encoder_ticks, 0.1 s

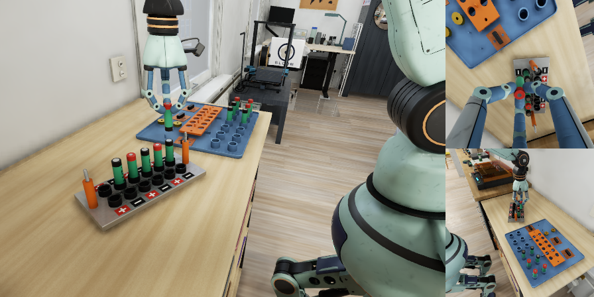R joints -6 14 97 -2 59 -118, 461 45 151, -1 -1 -100, -57 82 0, 13, tips 0 -15 146, 13 7 146, -12 7 146. Torso joints 201. Base. Camera 168 508 353, 28 -83 -49, -93 -35 6
1982,2206,3156,2029,2718,707,13,0,-15,146,13,7,146,-12,7,146,201,0,0,2048

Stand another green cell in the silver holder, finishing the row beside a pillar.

1919,2234,3099,2022,2748,771,0,0,-5,141,2,1,140,-3,2,141,201,0,0,2048
